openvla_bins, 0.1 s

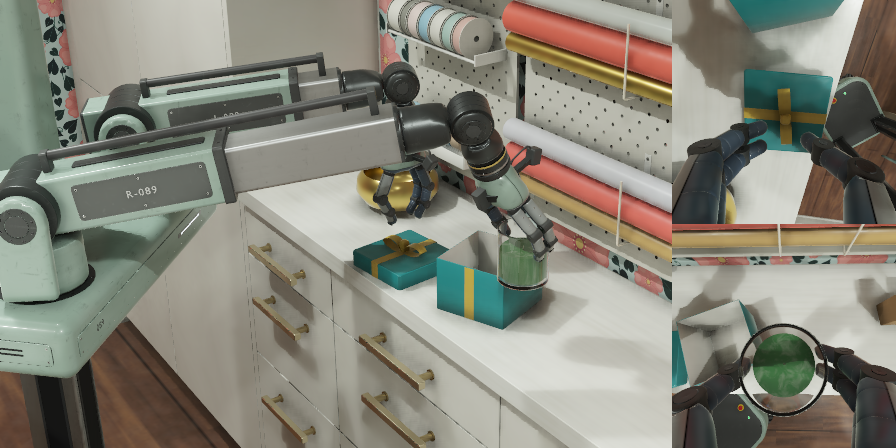R 288 23 1725, 41 70 58, 55 33 -77, 71, tips 0 -45 145, 12 42 146, -12 43 146. L 122 -21 2025, 5 91 42, -79 29 -54, 36, tips 0 27 145, 12 -26 147, -12 -26 147. Camera 943, -5 -91 -42

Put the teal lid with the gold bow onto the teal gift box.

125 121 143 129 141 133 114 128 128 128 128 128 128 128 128 128 128 128 128 128 128 128 71 128 128 128 128 128 128 128 128 128
